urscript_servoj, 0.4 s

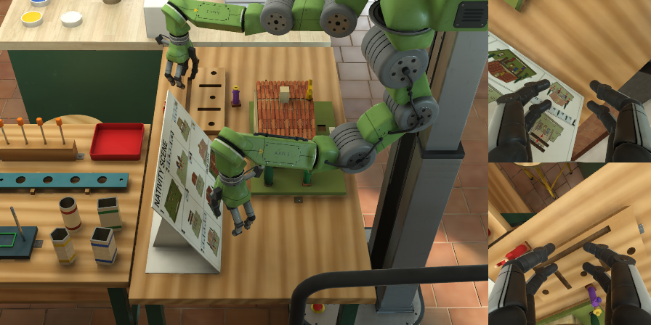R joints 14 19 51 20 145 108 -108, 596 -326 89, 0 -1 -100, -50 -86 1, 42, tips 18 -29 147, 18 29 147, -18 29 147, -18 -28 146. L joints 14 -24 61 74 56 -144 -12, 432 284 123, 0 0 -100, -58 82 0, 60, tips 19 38 147, 18 -38 147, -18 -38 146, -18 37 146. Torso joints 781. Base. Camera 416 1323 1383, -1 -70 -71, -100 1 1
servoj([0.2413, 0.3263, 0.8862, 0.3467, 2.5296, 1.8907, -1.8918]) # right
rq_move(171) # right
set_thumb([0.018, -0.029, 0.147]) # right
set_index([0.018, 0.029, 0.147]) # right
set_middle([-0.018, 0.029, 0.147]) # right
set_ring([-0.018, -0.028, 0.146]) # right
servoj([0.2435, -0.4198, 1.0672, 1.2862, 0.9859, -2.5060, -0.2102]) # left
rq_move(134) # left
set_thumb([0.019, 0.038, 0.147]) # left
set_index([0.018, -0.038, 0.147]) # left
set_middle([-0.018, -0.038, 0.146]) # left
set_ring([-0.018, 0.037, 0.146]) # left
set_torso([0.781])
set_base([0.000, 0.000, 0.0000])

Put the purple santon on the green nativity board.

servoj([0.2406, 0.2828, 0.9322, 0.3632, 2.5201, 1.9099, -1.9007]) # right
rq_move(170) # right
set_middle([-0.018, 0.028, 0.147]) # right
set_ring([-0.018, -0.029, 0.146]) # right
servoj([0.2541, -0.4447, 1.0771, 1.3084, 0.9934, -2.5118, -0.2150]) # left
set_thumb([0.019, 0.039, 0.147]) # left
set_middle([-0.018, -0.037, 0.146]) # left
set_base([0.022, -0.011, -0.0002])
